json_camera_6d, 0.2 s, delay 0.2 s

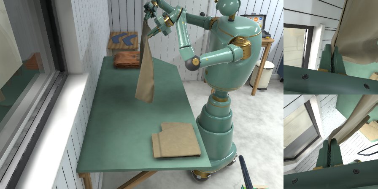R 30 -543 1690, -39 82 -41, 54 57 62, 4. L 48 -355 1406, -79 49 36, 61 64 46, 3. Base. Camera 1039, 0 -83 -55
{"right": {"position": [0.030, -0.543, 1.690], "rotation": [-0.745, -0.022, 0.666, 0.540, 0.567, 0.622], "gripper": 0.004}, "left": {"position": [0.048, -0.355, 1.406], "rotation": [0.000, -0.585, 0.811, 0.609, 0.643, 0.464], "gripper": 0.003}, "base": [0.000, 0.000, 0.000]}

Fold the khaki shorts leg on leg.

{"right": {"position": [0.030, -0.544, 1.691], "rotation": [-0.745, -0.023, 0.666, 0.539, 0.568, 0.622], "gripper": 0.006}, "left": {"position": [0.048, -0.355, 1.405], "rotation": [0.000, -0.584, 0.812, 0.608, 0.645, 0.463], "gripper": 0.000}, "base": [0.003, 0.000, 0.000]}
